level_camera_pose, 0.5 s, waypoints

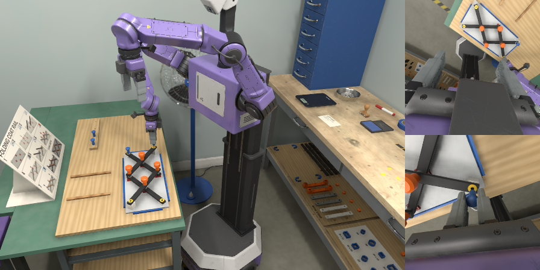R -230 895 1331, 0 100 0, 1 0 100, 20. L -222 472 988, 0 100 0, -61 0 79, 94. Base. Camera 1001, 1 54 84, 100 -2 0
R442724583500600500501500600020 L444618497500600500439500579094 B500500500

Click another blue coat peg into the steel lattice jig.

R442729583500600500501500600000 L445618497
